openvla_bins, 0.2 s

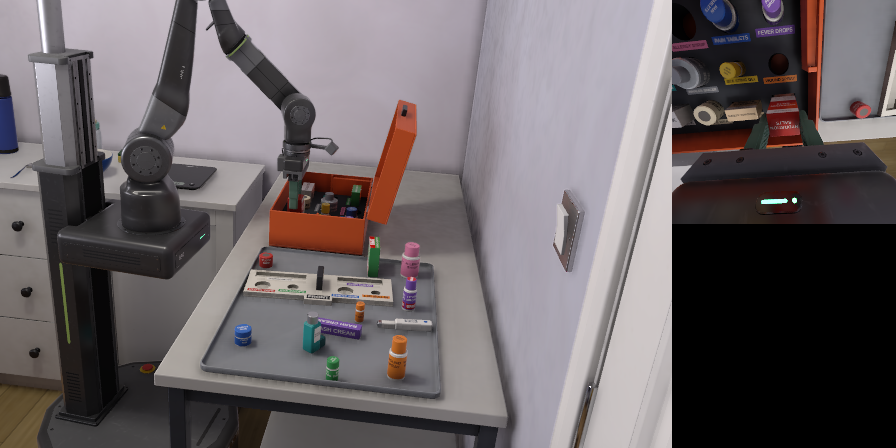R -102 -58 1630, -6 92 38, -11 37 -92, 40. Camera 1511, 6 -92 -38

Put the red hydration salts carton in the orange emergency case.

126 132 130 128 128 128 87
